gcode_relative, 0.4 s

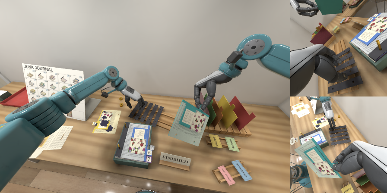R 386 -256 251, -62 25 -74, 77 37 -52, 0, tips 15 39 124, 21 51 125, 4 51 125. L 541 0 102, -1 -3 -100, 29 96 -3, 34, tips 15 -22 125, 21 -71 126, 4 -72 125. Base. Head -7 44. Camera 156 -9 550, 72 -9 -69, -13 -99 0

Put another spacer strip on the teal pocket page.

T2 G91 G1 X0.0 Y0.0 Z0.0 A0.0 B0.0 C0.0 S34.8
M100 (base) -1.6 1.7 -9.0
